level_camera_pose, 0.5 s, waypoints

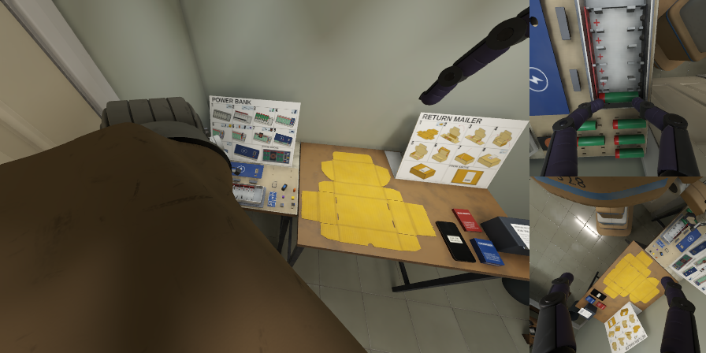R 202 84 105, 0 100 0, -50 0 87, 126, tips 0 -74 146, 0 74 147. L -175 642 432, 0 100 -1, -15 -1 -99, 41, tips 0 29 146, 0 -28 147. Base. Head 60 52. Camera 684, 0 79 61, 100 0 0
R551521276500600500450500587126t500500500i500500500 L456660358500600499485499401041t500500500i500500500 B500500500 E500500

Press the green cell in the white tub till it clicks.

L457664358500600500485500401042
